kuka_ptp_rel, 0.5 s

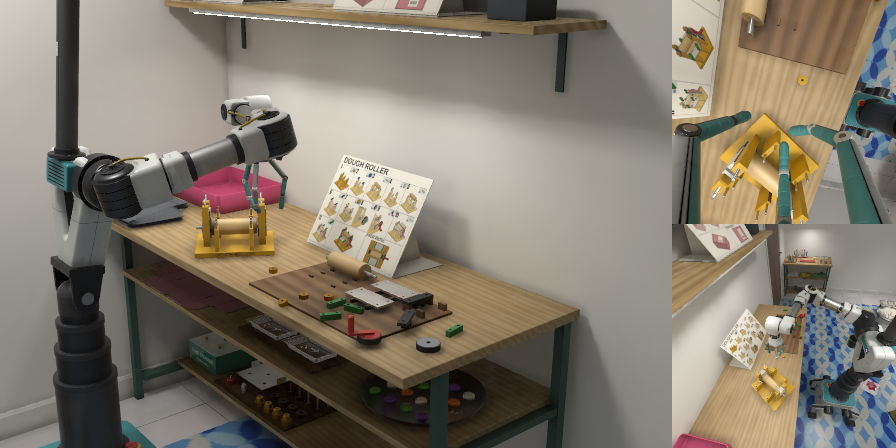R joints 112 19 -94 98 105 -88 -85, 583 35 967, 0 2 -100, -96 28 1, 50, tips 0 -63 200, 14 8 199, -13 8 199. Torso joints 270. Base. Camera -722 -2021 1663, 58 76 -29, 79 -61 -1

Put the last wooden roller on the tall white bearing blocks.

PTP_REL {A1 -3.01, A2 12.01, A3 -2.68, A4 -1.84, A5 -4.21, A6 0.36, A7 -22.90}
GRIP(50.1)
SET_torso({t1 0.9})
